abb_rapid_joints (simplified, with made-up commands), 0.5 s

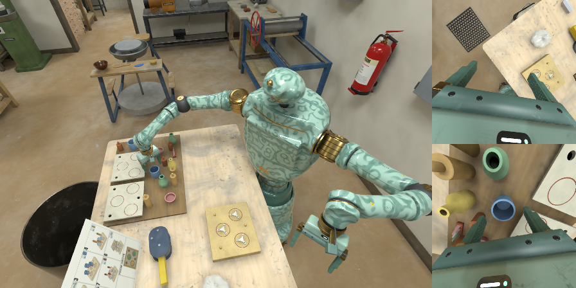R joints 80 62 -79 70 113 -96 -51, 531 -486 840, 0 2 -100, 100 -3 0, 81. L joints 136 74 -108 115 125 -105 79, 481 376 1085, 35 3 -94, 10 -100 1, 110. Torso joints 278. Base. Camera 844 344 1828, -49 -50 -72, -69 72 -3
T_ROB_R: MoveAbsJ [79.7,61.6,-79.4,70.4,113.4,-95.6,-51.1], v10, fine, tool0;
T_ROB_R: g_MoveTo 81.2;
T_ROB_L: MoveAbsJ [136.5,73.9,-108.3,115.1,124.6,-104.8,78.7], v10, fine, tool0;
T_ROB_L: g_MoveTo 110.0;
Set_torso [278.3];
Set_base [0.0,0.0,0.0];

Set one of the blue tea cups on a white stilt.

T_ROB_R: MoveAbsJ [77.5,60.8,-79.6,70.0,111.0,-92.4,-51.8], v30, fine, tool0;
Set_base [0.1,0.1,0.0];
